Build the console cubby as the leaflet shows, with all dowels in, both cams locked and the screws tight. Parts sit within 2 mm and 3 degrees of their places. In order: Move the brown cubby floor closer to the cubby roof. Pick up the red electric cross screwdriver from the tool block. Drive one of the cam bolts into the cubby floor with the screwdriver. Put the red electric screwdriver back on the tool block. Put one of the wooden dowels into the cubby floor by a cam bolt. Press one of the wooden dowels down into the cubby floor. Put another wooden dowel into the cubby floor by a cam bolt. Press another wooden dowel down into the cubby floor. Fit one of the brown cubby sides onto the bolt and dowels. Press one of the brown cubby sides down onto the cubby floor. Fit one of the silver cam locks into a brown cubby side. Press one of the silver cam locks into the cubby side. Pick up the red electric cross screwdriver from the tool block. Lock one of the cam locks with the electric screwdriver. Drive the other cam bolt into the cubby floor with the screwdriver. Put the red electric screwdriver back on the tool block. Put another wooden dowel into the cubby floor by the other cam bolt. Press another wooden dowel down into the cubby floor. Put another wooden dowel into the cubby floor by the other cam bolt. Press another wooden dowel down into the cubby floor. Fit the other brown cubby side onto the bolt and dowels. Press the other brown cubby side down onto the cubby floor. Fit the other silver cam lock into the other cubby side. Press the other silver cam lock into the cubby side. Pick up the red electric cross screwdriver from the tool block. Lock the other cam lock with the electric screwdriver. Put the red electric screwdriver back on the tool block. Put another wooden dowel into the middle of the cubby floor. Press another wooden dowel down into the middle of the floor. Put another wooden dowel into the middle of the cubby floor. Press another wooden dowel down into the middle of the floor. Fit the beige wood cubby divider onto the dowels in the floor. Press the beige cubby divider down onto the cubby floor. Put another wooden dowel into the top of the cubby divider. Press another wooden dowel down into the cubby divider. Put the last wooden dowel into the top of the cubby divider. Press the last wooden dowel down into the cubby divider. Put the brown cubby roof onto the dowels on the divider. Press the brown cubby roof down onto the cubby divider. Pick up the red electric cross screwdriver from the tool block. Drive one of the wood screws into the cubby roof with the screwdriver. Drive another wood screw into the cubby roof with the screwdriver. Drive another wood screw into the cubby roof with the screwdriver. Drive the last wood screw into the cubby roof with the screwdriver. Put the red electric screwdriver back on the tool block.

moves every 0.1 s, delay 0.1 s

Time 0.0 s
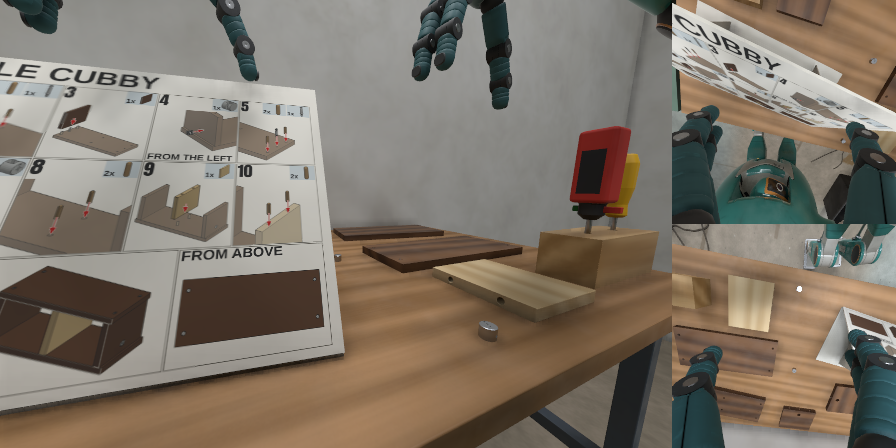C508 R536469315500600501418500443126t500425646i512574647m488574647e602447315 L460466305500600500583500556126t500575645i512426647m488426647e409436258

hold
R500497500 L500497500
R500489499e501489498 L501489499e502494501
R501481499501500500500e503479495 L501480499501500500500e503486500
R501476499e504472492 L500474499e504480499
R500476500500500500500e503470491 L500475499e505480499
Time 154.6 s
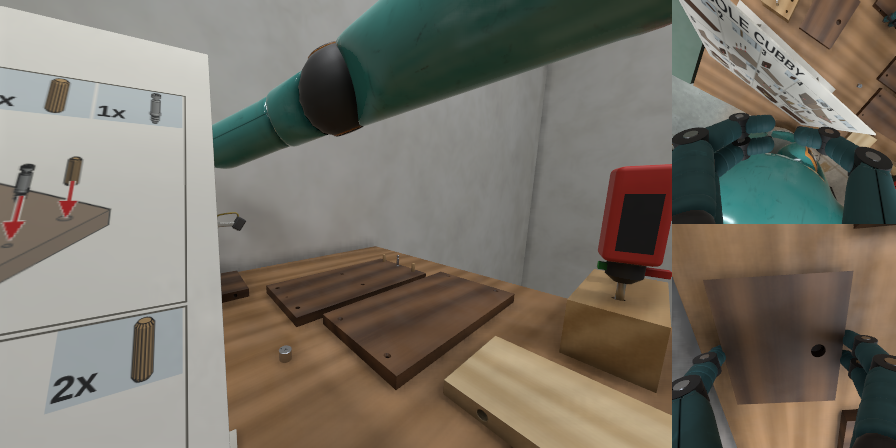C508 R435543355500600500554500416115t500432645i512564647m488565646e500471321 L452462248500600500547500588017t500518630i512484630m488484630e389423213

R500495500t500525504i500481503m500480503
R500490500t500526503
R500485500t500526503i500480502m500479502
R500482500
R500484500e501488500
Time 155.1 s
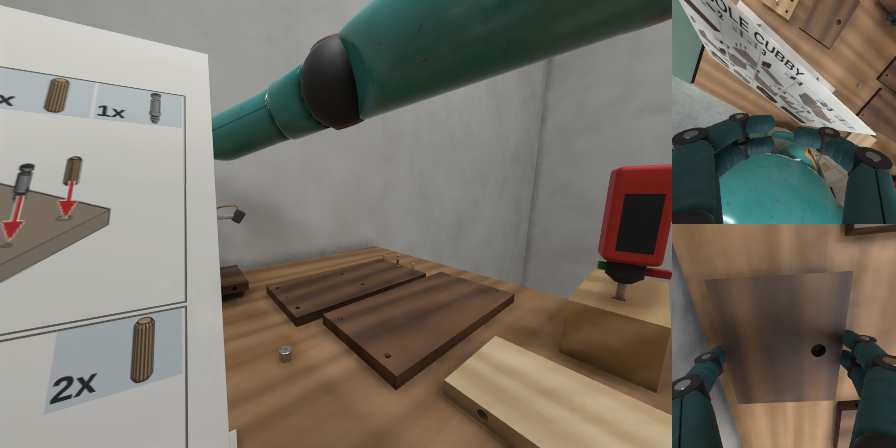C508 R435539354500600500554500416114t500433646i512564647m488564647e500469322 L452462248500600500547500588017t500518630i512484630m488484630e389423213

R500488500
R500493500
hold
hold
R499497496500497502500
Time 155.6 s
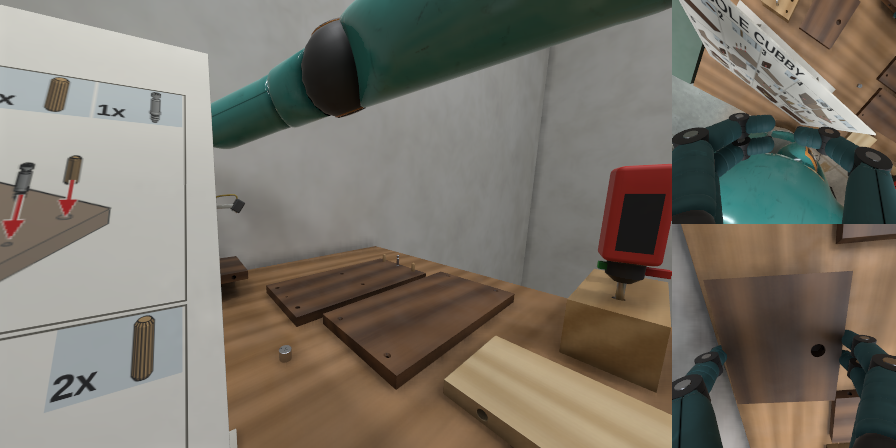C508 R435534354500600500554500416114t500432646i512564647m488564647e501465322 L452462248500600500547500588017t500518630i512484630m488484630e389423213

R499493489500494505500 L500500500500499500500
R498487478500490508500 L500500500500498499500
R498481468500485511500 L500500500500498499500
R497476459501481514500e535474514 L500500499500497499500
R497473455502479516500e534475511 L500500499500496499500
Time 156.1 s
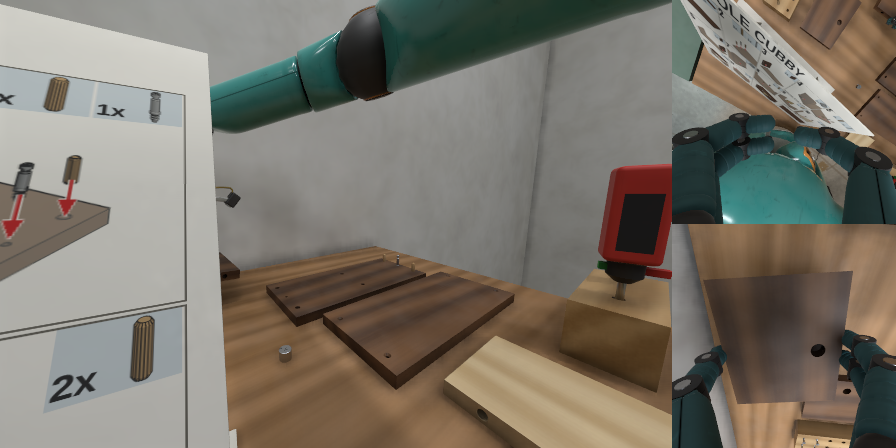C508 R433528343486599500569510428114t500432646i512564647m488564647e511458327 L452462248501600500544500590017t500518630i512484630m488484630e389423212

R497475455503480515500e529479507 L500500500500497499500
R497477460503483514500 L500500500500497499500
R498484471502488510500
R499490483501492506500 L500500500500499499500
R499495492
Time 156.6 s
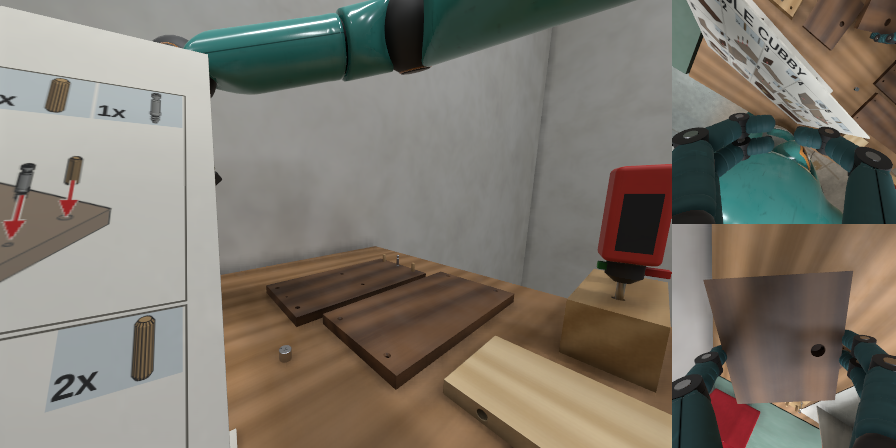C508 R431517323463593498582532453114t500432646i512564647m488564647e525448331 L452462248502600500540499592017t500518630i512484630m488484630e388424211

R500498498500499500500
hold
hold
R500500500 B500499500
B500497500
B500493500
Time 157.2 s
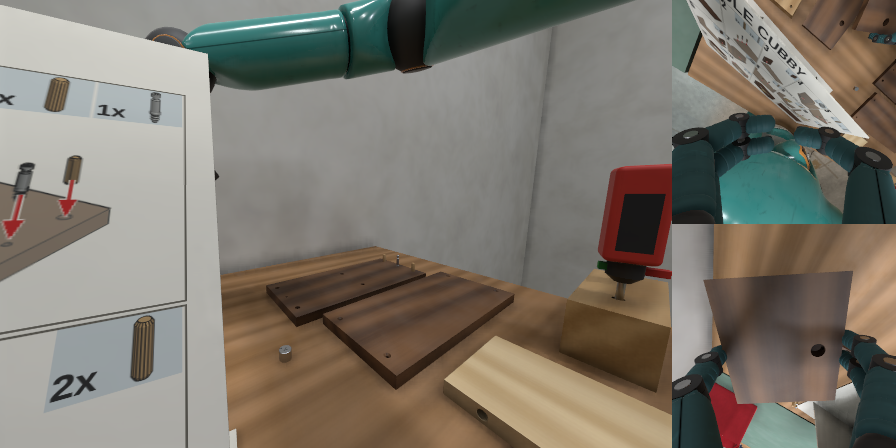C508 R431516322462593498583533454114t500432646i512564647m488564647e526447331 L452462248503600500539499592017t500518630i512484630m488484630e388424211

B500489500
R501499501500500501500 B500486500
B500482500
L500500500 B500479500
B500476500
